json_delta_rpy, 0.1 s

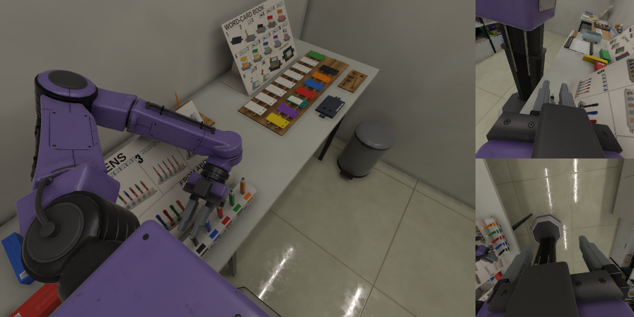R 381 -188 416, 0 0 -100, 0 -100 0, 94. L 188 238 152, -92 -17 -36, -19 98 0, 22. Base. Head 36 54. Camera 110 43 673, 47 35 -81, 59 -81 0

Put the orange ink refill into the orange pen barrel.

{"left": {"position": {"x": 16.3, "y": 1.9, "z": 18.8}, "rotation": {"roll": 4.7, "pitch": -1.2, "yaw": 2.0}}}
